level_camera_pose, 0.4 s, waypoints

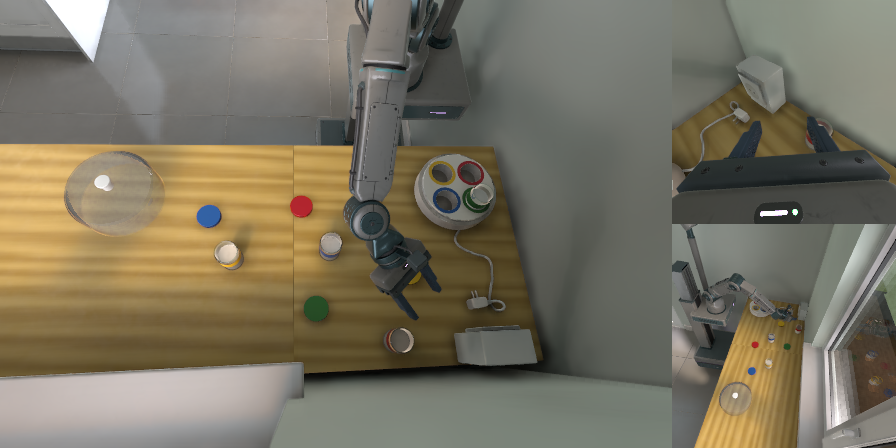R 227 665 85, 60 57 -57, -69 1 -72, 65. Camera 827, 7 94 34, 100 -8 0
R557666271560557443431501428065

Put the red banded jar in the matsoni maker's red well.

R548677260552555435421501438065
